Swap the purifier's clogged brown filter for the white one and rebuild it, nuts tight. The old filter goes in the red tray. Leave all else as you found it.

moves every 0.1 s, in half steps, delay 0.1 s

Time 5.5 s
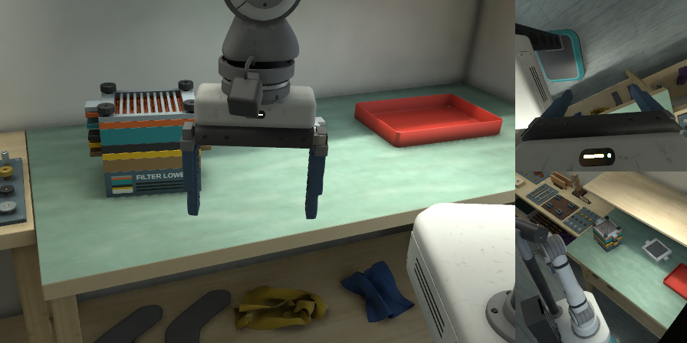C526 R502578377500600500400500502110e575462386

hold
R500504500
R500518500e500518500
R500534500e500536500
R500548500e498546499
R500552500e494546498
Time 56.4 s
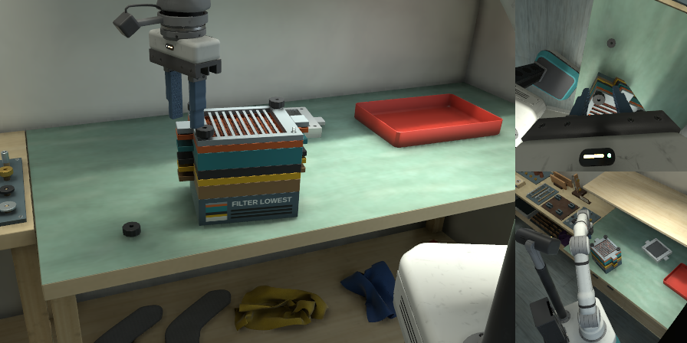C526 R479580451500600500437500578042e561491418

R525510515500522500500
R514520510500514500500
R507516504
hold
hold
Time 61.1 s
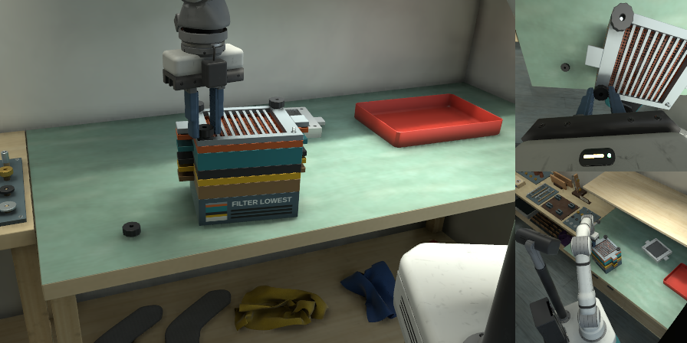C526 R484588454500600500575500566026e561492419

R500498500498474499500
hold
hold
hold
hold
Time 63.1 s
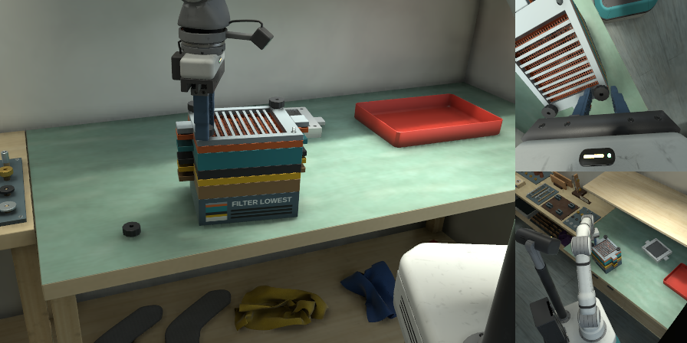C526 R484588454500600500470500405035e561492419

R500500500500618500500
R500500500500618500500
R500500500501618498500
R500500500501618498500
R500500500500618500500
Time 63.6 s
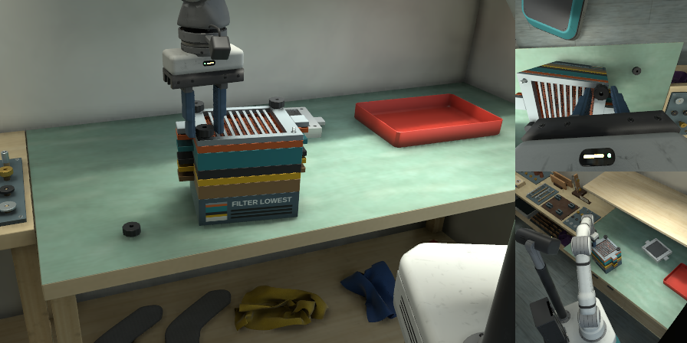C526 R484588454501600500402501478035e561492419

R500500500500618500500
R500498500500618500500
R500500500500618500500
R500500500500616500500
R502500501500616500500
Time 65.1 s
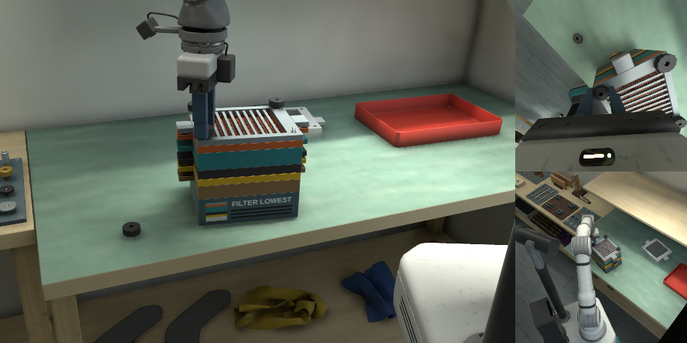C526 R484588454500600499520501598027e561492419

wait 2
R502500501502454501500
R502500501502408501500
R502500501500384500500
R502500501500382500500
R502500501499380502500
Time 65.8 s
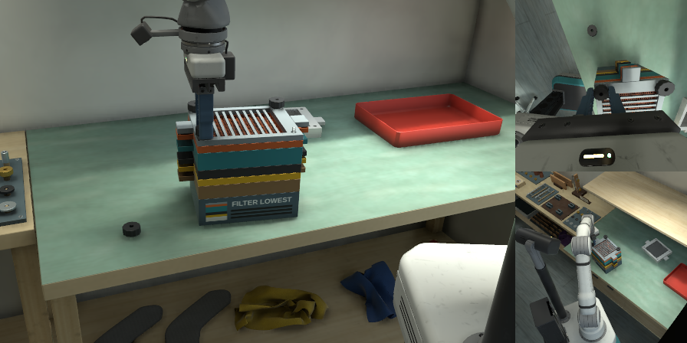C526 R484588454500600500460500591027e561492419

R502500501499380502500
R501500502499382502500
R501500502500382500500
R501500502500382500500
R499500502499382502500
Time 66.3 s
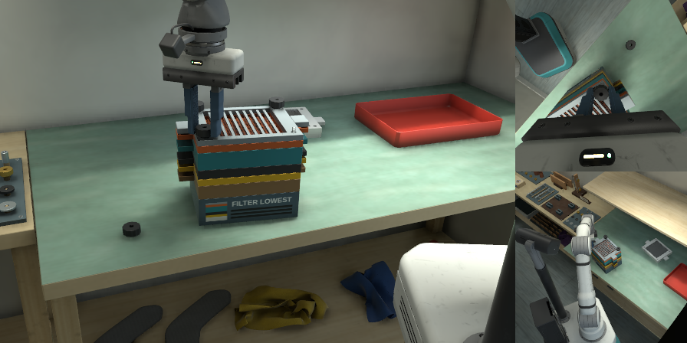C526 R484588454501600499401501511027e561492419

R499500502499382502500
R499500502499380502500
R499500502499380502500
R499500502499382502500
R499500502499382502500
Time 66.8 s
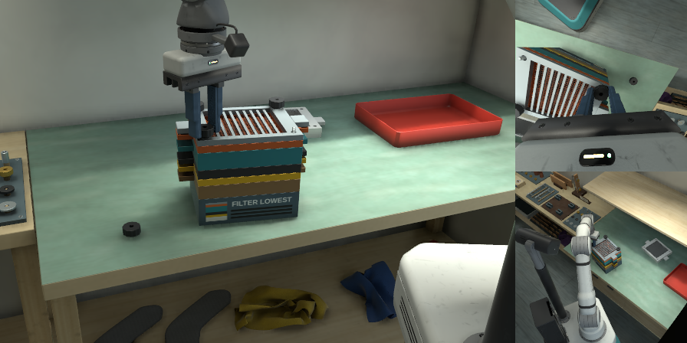C526 R484588454501600500441501419027e561492419

R499500502499382502500
R499500502498382501500
R499500502498382501500
R499500502498380501500
R500500500499380502500
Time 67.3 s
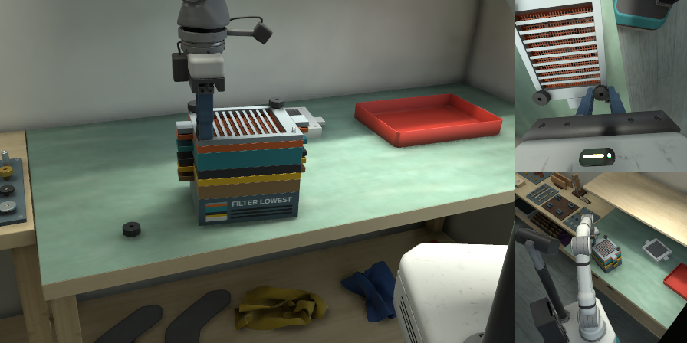C526 R484588454500600500539500408027e561492419

R500500500500382500500
R500500500500382500500
R500500500499382502500
R500500500499382502500
R500500500499382502500
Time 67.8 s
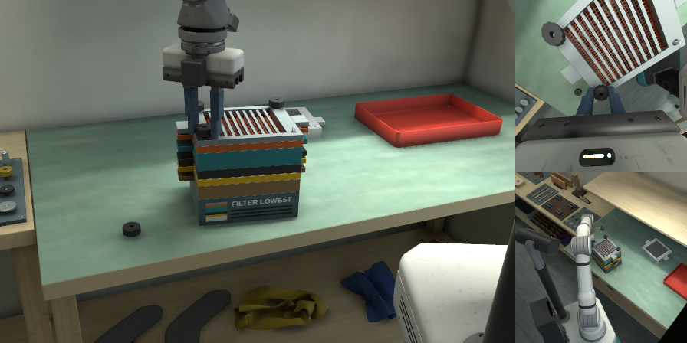C526 R484588454500600500599500488027e561492419

R500500500499382502500
R500500500499382502500
R500500500499390502510
R500500500498428501509
hold
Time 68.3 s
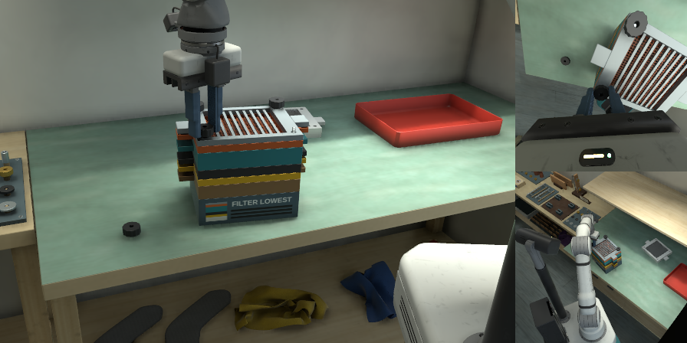C526 R484588454500600500564500577033e561492419

hold
hold
hold
R500500500500546500500
R500500500502592499500
R502500501502616499500
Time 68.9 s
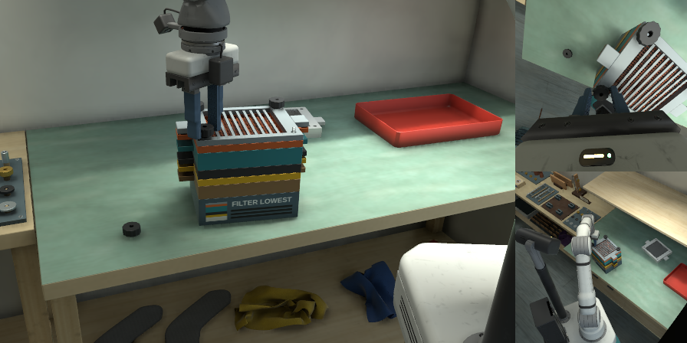C526 R484588454500600499575500566036e561492419

R500498500500618500500
R500498500500618500500
R500500500501618498500
R500500500501618498500
R500500500500618500500
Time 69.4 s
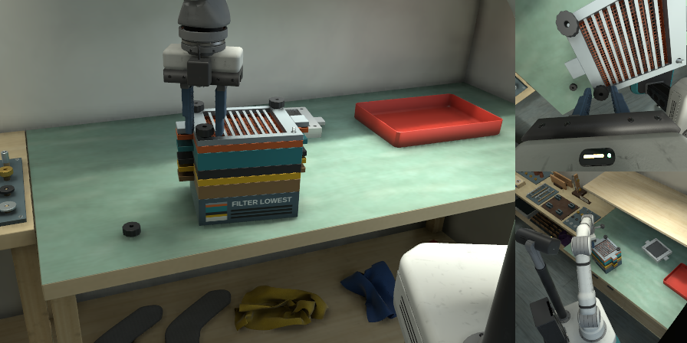C526 R484588454500600500595500469036e561492419

R500500500500618500500
R500500500501616498500
R500500500501616498500
R500498500501618498500
R502498501500618500500
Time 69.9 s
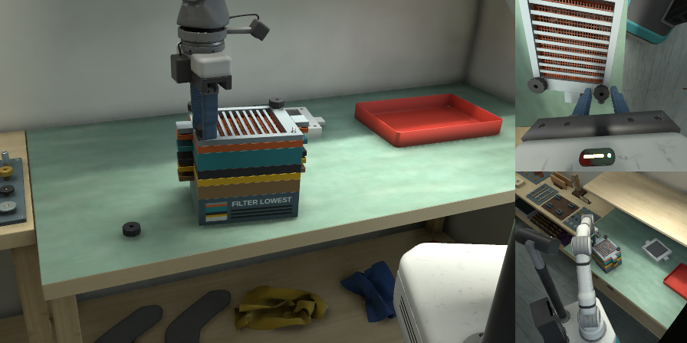C526 R484588454501600500521500402036e561492419

R500500500500618500500
R500500500500618500500
R500500500501618498500
R500500500501618498500
R500500500501618498500
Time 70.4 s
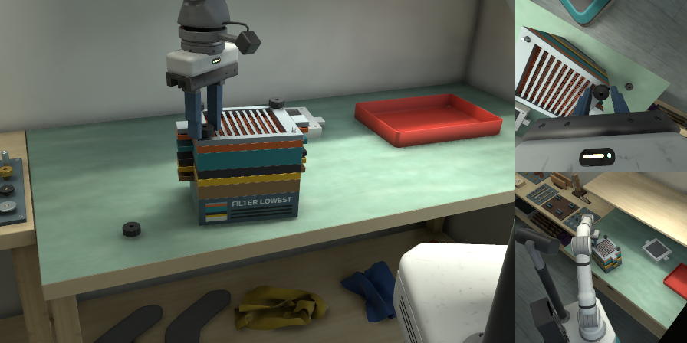C526 R484587454501600500426500433036e561492419

R500500500500618500500
R500498500500618500500
R500498500500616500500
R500500500501616498500
R500500500501618498500
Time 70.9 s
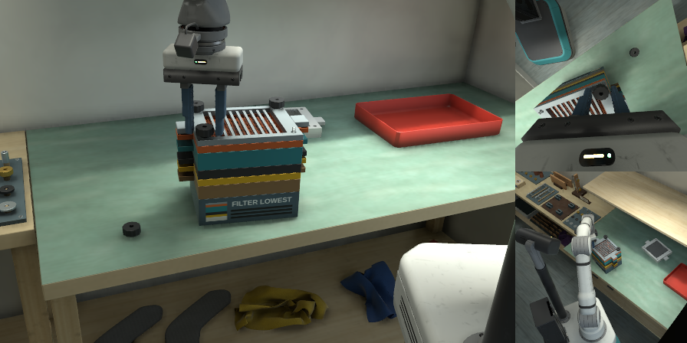C526 R484587454500600499404500529036e561492419

R500500500501618498500
R500498500502618501500
R500500500502618501500
R501500498500618500500
R500500500501610498500
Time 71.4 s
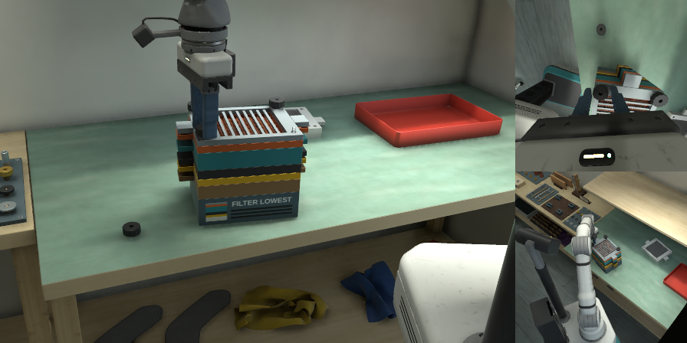C526 R484587454500600500478500597036e561491419

R500500500501572498500
R500500500
hold
R500498500500500500483
hold
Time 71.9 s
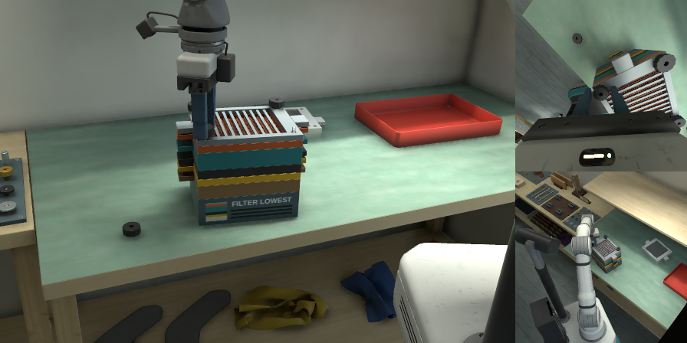C526 R484587454500600500519500598036e561492419

R500500500
hold
hold
hold
R502500501499454502500
R502500501499406502500
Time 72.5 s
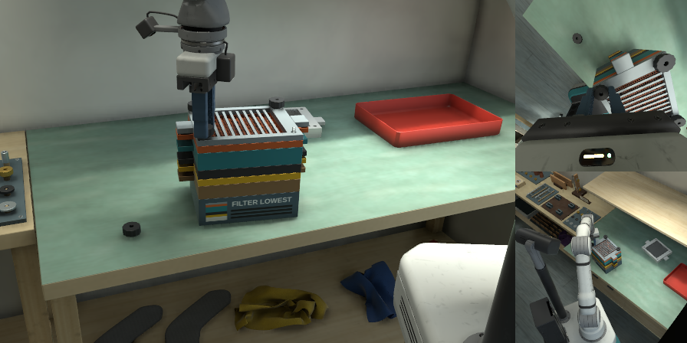C526 R484587454500600500518500598027e561492419

R502500501499384502500
R502500501500382500500
R502500501500382500500
R502500501500380500500
R502500501500382500500
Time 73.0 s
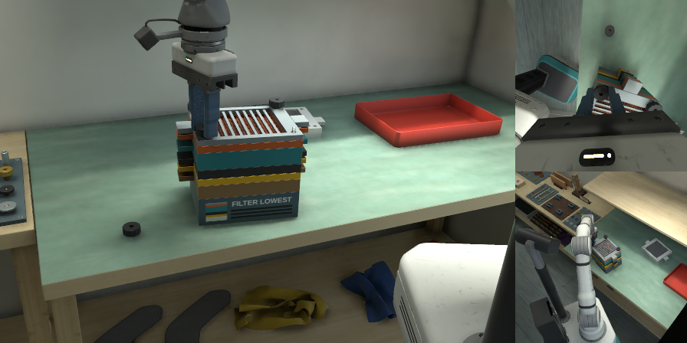C526 R484587454500600500426500567027e561492419

R501500502499382502500
R501500502498382501500
R501500502499382502500
R501500502499382502500
R501500502499382502500
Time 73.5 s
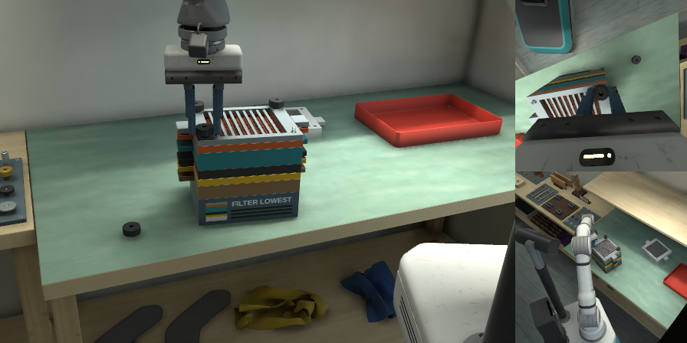C526 R484587454500600499405500470027e561492419

R499500502499382502500
R499500502499380502500
R499500502499380502500
R499500502499382502500
R499500502499382502500
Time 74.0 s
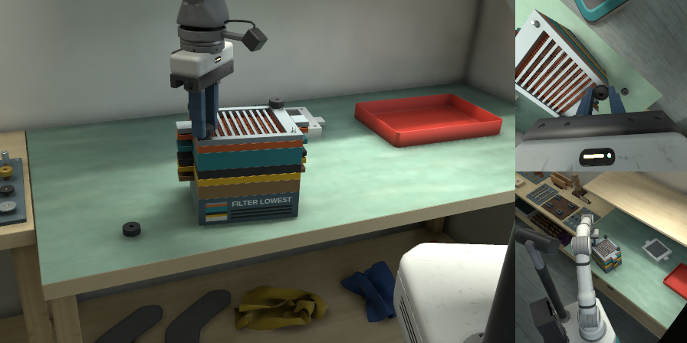C526 R484587454501600500479500402027e561492419

R500500500498382501500
R500500500498382501500
R500500500498382501500
R500500500499382502500
R500500500499382502500
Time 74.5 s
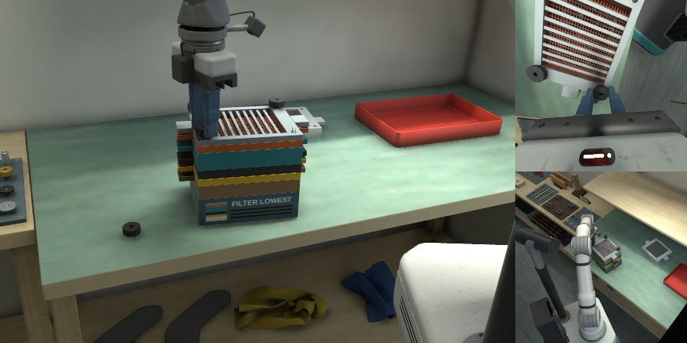C526 R484587454500600500574500432027e561491419

R500500500500382500500
R500500500499382502500
R500500500499382502500
R500500500499382502500
R500500500499382502500
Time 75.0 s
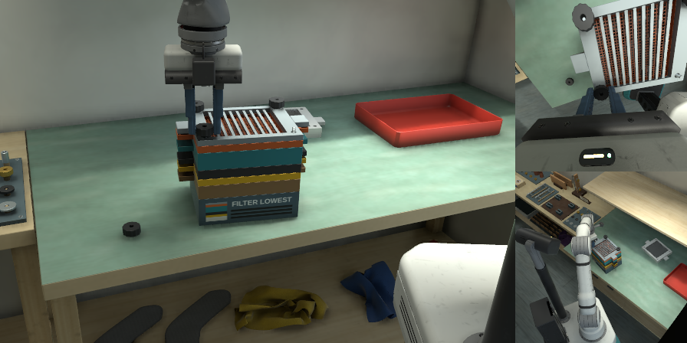C526 R484587454500600500596500529027e561492419

R500500500498390501510
R500500500498428501509
hold
hold
hold
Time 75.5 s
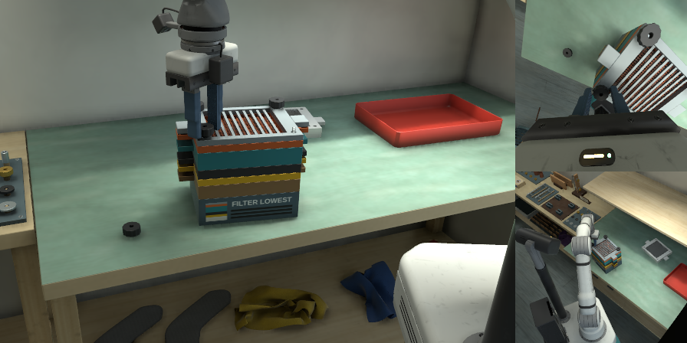C526 R484587454500600500560500580036e561492419

hold
R502500501500546500500
R502500501501592498500
R500500500501616498500
R498500499501618498500
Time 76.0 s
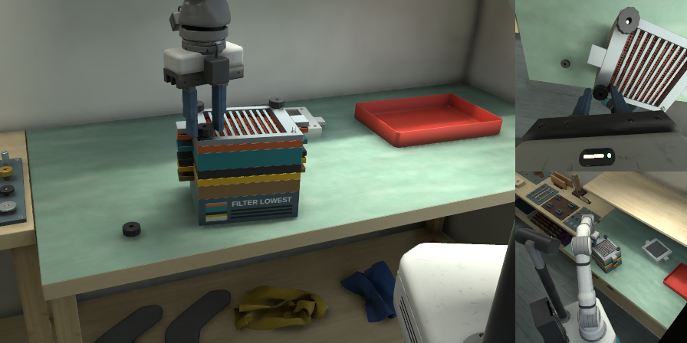C526 R484587454500600499591500540036e561492419

R500500500502618501500
R500498500502618499500
R500498500501618498500
R500500500500618500500
R502500501500618500500
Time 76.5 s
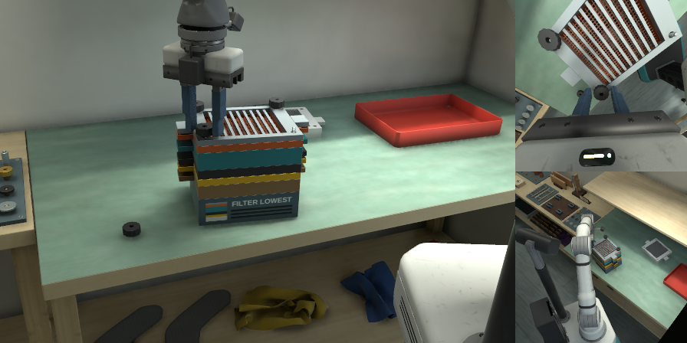C526 R484587454500600500581500441036e561492419

R502500501500616500500
R500500500501616498500
R500500500501618498500
R501500498500618500500
R500500500500618500500
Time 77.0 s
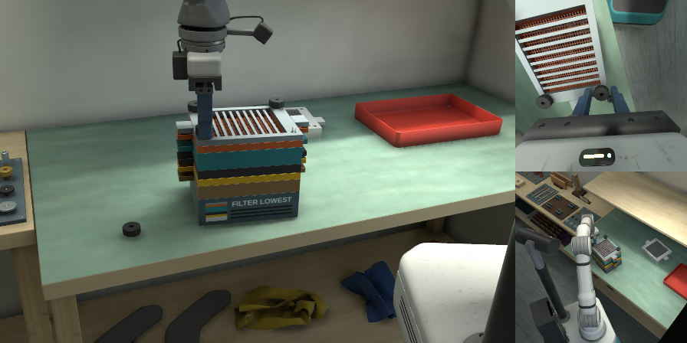C526 R484587454500600500490500400036e561491419

R500500500498618499500
R500500500499618498500
R500500500501618498500
R500498500501618498500
R500498500500618500500
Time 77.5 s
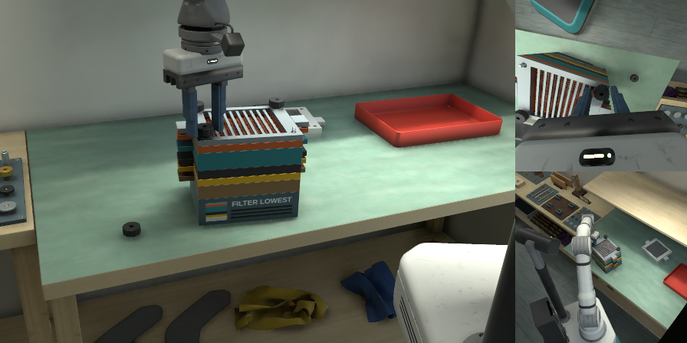C526 R484587454501600499409500459036e561492419

R500500500500618500500
R500500500501616498500
R500500500501616498500
R500500500501618498500
R500500500500618500500
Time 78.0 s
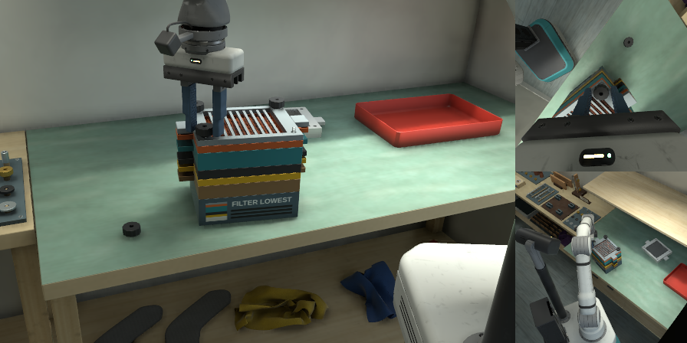C526 R484587454500600499418501558036e561492419

R500500500500618500500
R500500500501618498500
R500500500501618498500
R500500500501610498500
R500498500502572501500
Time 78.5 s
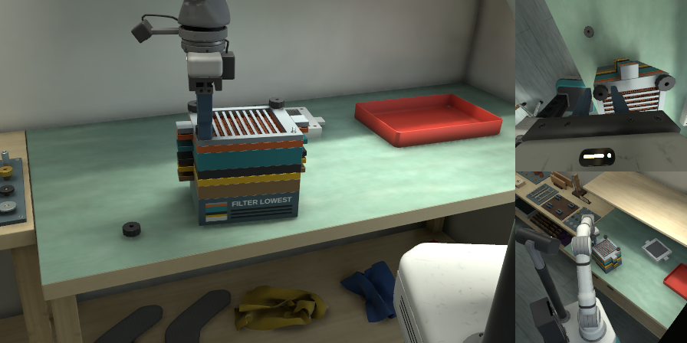C526 R484587454500600499507501600036e561492419

hold
R500500500500504500500
R500500500498500499482
hold
hold
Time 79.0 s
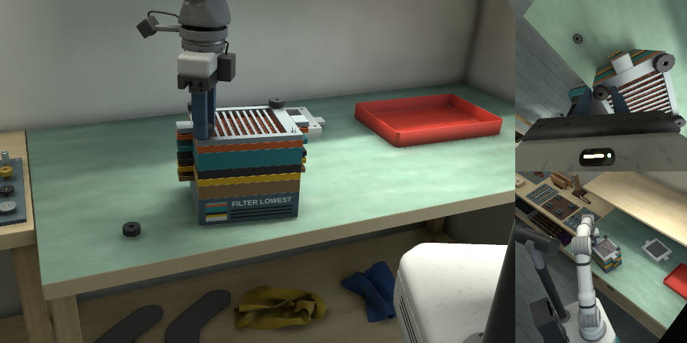C526 R484587454500600499520501598034e562492419

hold
hold
hold
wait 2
R502500501502454501500
R502500501502406501500
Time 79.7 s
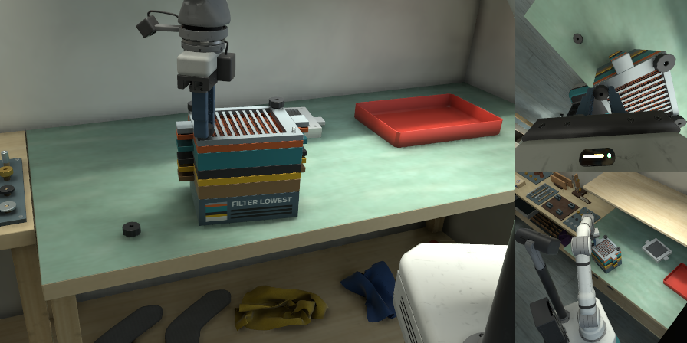C526 R484587454500600499509501600027e562491419

R502500501500384500500
R502500501500382500500
R501500502499382502500
R501500502499382502500
R501500502499382502500
